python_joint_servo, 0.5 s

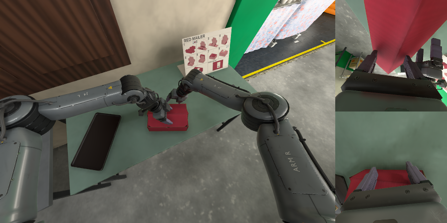R joints 88 9 -116 54 -47 18 -39, 658 -40 74, 16 31 -94, 7 -95 -31, 80. L joints 90 28 -97 99 -55 4 71, 498 -9 170, 6 -47 -88, 100 1 7, 74. Torso joints 418. Base. Head 0 62. Camera 224 0 732, 47 0 -88, 0 -100 0
right.servo_j([1.543, 0.163, -2.016, 0.951, -0.818, 0.309, -0.673])
right.gripper.move(0.080)
left.servo_j([1.569, 0.493, -1.691, 1.730, -0.964, 0.077, 1.241])
left.gripper.move(0.074)
torso.move(0.418)
base.move(0.000, 0.000, 0.000)
head.move(0.000, 1.082)

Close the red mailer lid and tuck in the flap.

right.servo_j([1.532, 0.174, -2.003, 1.006, -0.809, 0.257, -0.646])
left.servo_j([1.543, 0.538, -1.718, 1.861, -0.878, -0.158, 1.201])
left.gripper.move(0.068)
